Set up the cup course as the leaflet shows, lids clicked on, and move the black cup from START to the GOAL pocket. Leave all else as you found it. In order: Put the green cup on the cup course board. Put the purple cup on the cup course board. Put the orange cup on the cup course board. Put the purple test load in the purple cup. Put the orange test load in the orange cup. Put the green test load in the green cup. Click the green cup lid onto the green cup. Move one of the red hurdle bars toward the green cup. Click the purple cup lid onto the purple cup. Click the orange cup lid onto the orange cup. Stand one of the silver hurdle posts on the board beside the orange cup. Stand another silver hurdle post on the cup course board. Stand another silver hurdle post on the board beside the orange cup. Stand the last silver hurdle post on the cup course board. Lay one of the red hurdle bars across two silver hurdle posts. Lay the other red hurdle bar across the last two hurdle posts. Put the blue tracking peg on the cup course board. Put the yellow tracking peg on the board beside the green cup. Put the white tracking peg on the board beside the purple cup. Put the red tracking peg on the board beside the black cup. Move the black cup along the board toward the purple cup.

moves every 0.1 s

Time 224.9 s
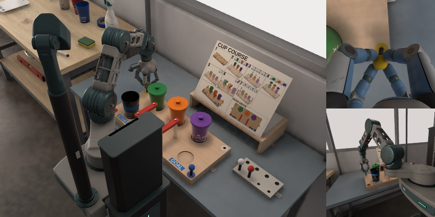C543 R479790617500600500516500599022t500479656i521500656m500520656r480500656e452688561

R499505500i482498491r519498490
R499505499i482498491r519498490
Ri482498491r519498490
Ri482498491r519498490
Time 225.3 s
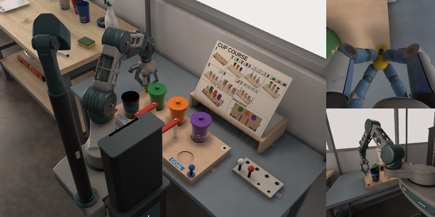C543 R479791617500600500516500599022t500479656i521500656m500520656r480500656e452688562

Ri482498491r519498490
Ri482498491r519498490
Rt500509496i483498492m500484492r517498491
Rt500504499i492499497m500493497r508499497
Rt500499500i501500500m500501500r499500500
Rt500497500i503500500m500503500r497500500
Rt500496500i504500500m500504500r496500500
Rt500496500i504500500m500504500r496500500
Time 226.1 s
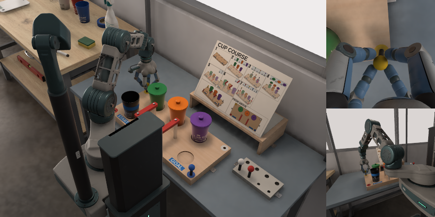C543 R479792617500600500516500599029t500475657i524500657m500523656r476500657e452688562

Ri504500500m500504500r496500500
Rt500497500i504500500m500504500r496500500
Rt500498501m500504501
Rt500498501i502500501r498500501
Rr498500501
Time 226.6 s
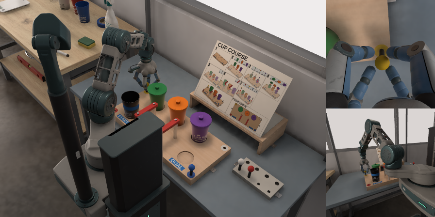C543 R479792617500600500516500599039t500471657i529500658m500529657r471500658e452688562

hold
Ri501500500m500501500
hold
R500497500
R500486500
R501473499t500499500i501500500m500501500r499500500
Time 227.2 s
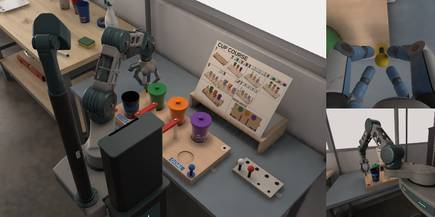C543 R479788617500600500516500599039t500471657i530500657m500529657r471500658e452687561

R504459496
R508451491t500499500
R514450484
R520455476
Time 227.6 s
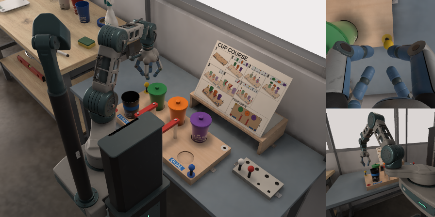C543 R483768612500600501516499599041t500470658i530500657m500530657r470500658e451681552

R526464469499499500500e501489477
R530472464
R533480461499499500500
R536487458499499500500
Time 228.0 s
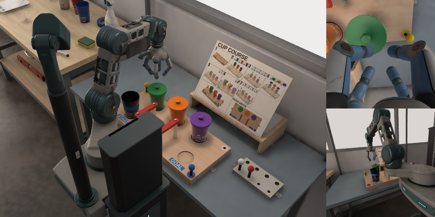C543 R496757597500600500514500599041t500470658i530500657m500530657r470500658e452677542

R537494457499499500500
R536498458500498500500
R536501458
R536503457499499500500
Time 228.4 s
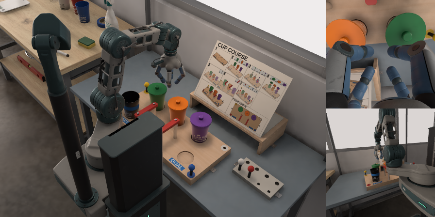C543 R511756578500600501512499599041t500470658i530500657m500530657r470500658e456675534

R536504457499499500500
R536504457
R536504457500499500500
R536504458
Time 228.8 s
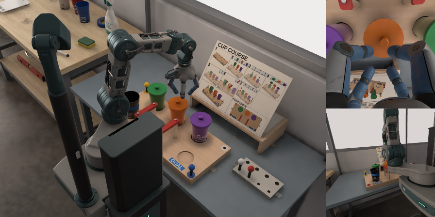C543 R526758560500600501510499599041t500470658i530500657m500530657r470500658e463674529

R536505458499499500500
R536505458499499500500
R536504458500499499500
R536504457500499499500
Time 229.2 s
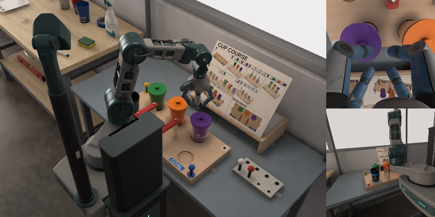C543 R541760541500600500509500600041t500470658i530500657m500530657r470500658e473675525

R535504457
R536505458499499500500
R536505458500498500500
R536505457
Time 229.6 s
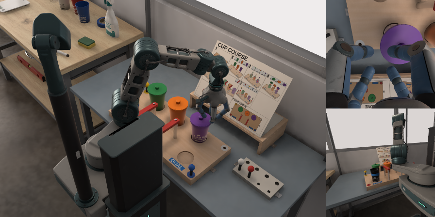C543 R556762523499600500506500600041t500470658i530500657m500530657r470500658e486677519

R535506457500499499500
R535508458
R535510459499499499500
R535513458
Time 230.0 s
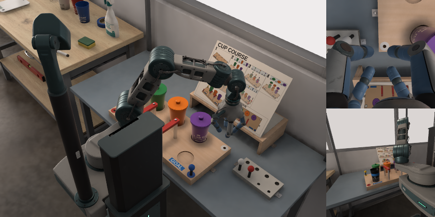C543 R571766505500600500505500600041t500470658i530500657m500530657r470500658e500681510

R534517460500499499500
R532522462
R527529468500499499500
R521532475
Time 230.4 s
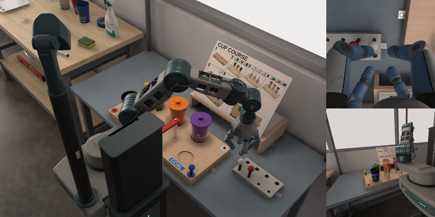C543 R584777490499600500504500600041t500470658i530500657m500530657r470500658e514688501

R512529486
R505521494
R501511499
R500503500500500500500
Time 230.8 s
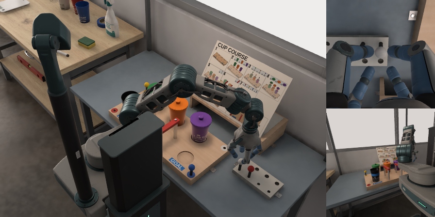C543 R586784487500600500503500600041t500470658i530500657m500530657r470500658e519693498

hold
hold
R499508500t500502500i498500500m500498500r502500500
R499516500t500503499i496500499m500496499r505500499
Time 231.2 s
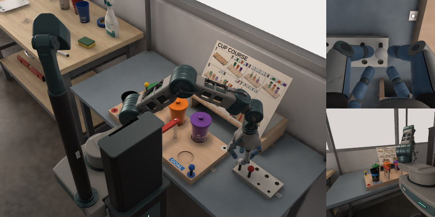C543 R586786487500600500503500600040t500471658i530500657m500529657r471500658e520693498

R499518500t500501500i499500500m500499500r501500500
R499515501t500503499i495500498m500495498r505500498
R499513501t500504500i496500500m500496500r504500500
R500510500
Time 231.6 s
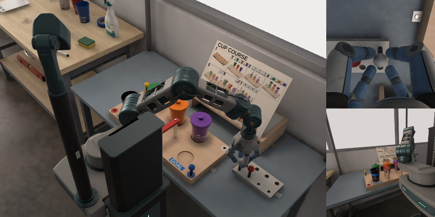C543 R586793487500600500503500600031t500475657i525500657m500525656r475500657e522695498

R500506500t500503501i498500501m500498501r503500501
Rt500504501i497500501m500497501r504500501
Rt500504500i496500500m500496500r504500500
Rt500504500i496500500m500496500
